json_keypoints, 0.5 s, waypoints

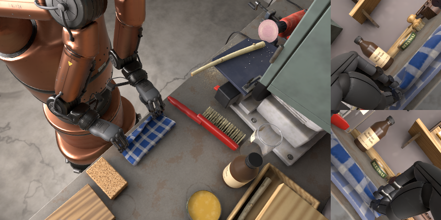R 487 -97 908, 56 11 -82, 80 17 57, 0, tips 13 27 104, 18 39 104, 3 37 105, -11 38 102. L 481 39 908, 57 -10 -82, -81 12 -57, 0, tips 13 -26 104, 18 -39 105, 4 -38 105, -11 -38 102. Camera 725 -238 1630, -28 38 -88, 73 68 6
{"right": {"points": [419.7, -110.9, 1006.3, 479.1, -99.0, 902.2, 495.1, -95.7, 913.7], "thumb": [13.0, 27.0, 104.3], "index": [17.9, 39.0, 104.4], "middle": [2.7, 37.2, 105.1], "ring": [-10.6, 38.1, 102.0]}, "left": {"points": [412.7, 50.8, 1006.5, 472.5, 40.4, 902.6, 488.9, 38.0, 914.1], "thumb": [13.1, -26.1, 103.7], "index": [18.0, -39.2, 104.5], "middle": [3.9, -38.4, 105.4], "ring": [-10.7, -38.0, 102.4]}}

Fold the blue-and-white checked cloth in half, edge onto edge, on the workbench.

{"right": {"points": [428.3, -111.5, 1007.1, 487.8, -99.5, 903.1, 503.8, -96.2, 914.6], "thumb": [13.9, 38.2, 101.1], "index": [16.4, 32.0, 101.5], "middle": [3.7, 35.6, 103.7], "ring": [-10.6, 39.1, 102.5]}, "left": {"points": [421.2, 50.0, 1007.0, 481.1, 39.6, 903.1, 497.3, 37.3, 914.6], "thumb": [14.0, -36.1, 100.8], "index": [16.7, -32.4, 101.9], "middle": [4.1, -34.8, 103.3], "ring": [-10.7, -38.7, 102.2]}}
